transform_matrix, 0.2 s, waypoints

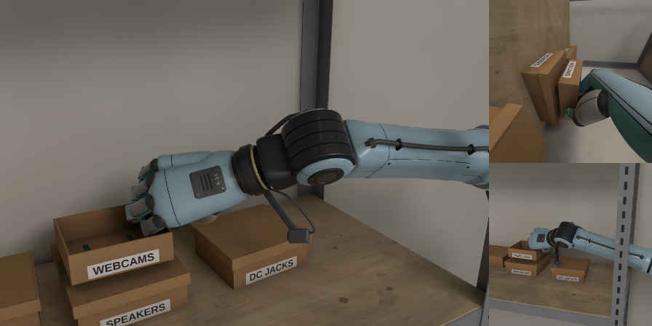R 472 828 1250, 81 16 -57, -12 99 12, 0, tips 17 47 148, 24 63 149, 4 63 149, -15 58 145, -33 60 130. Camera -135 1024 1569, 82 -46 -35, -50 -87 -1
matrix: -0.581 -0.115 0.806 0.472 0.032 0.986 0.164 0.828 -0.813 0.121 -0.569 1.250; gripper: 0.000; thumb: 0.017 0.047 0.148; index: 0.024 0.063 0.149; middle: 0.004 0.063 0.149; ring: -0.015 0.058 0.145; little: -0.033 0.060 0.130

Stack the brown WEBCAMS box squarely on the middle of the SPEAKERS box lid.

matrix: -0.577 -0.116 0.808 0.472 0.023 0.987 0.158 0.826 -0.816 0.110 -0.567 1.245; thumb: 0.019 0.062 0.142; index: 0.024 0.053 0.145; middle: 0.005 0.058 0.147
